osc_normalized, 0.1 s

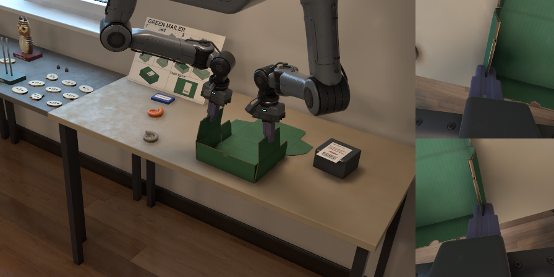R 221 -113 141, 0 -14 -99, -2 -99 14, 2. L 226 116 142, 0 15 -99, -2 -99 -15, 2. Base. Camera -1133 -727 973, 73 46 -50, 55 -83 5

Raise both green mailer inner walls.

[-0.003, 0.000, 0.000, 0.000, 0.000, 0.000, 0.11, 0.000, 0.000, 0.000, -0.005, -0.004, 0.000, 0.11, 0.000, 0.000, 0.000]
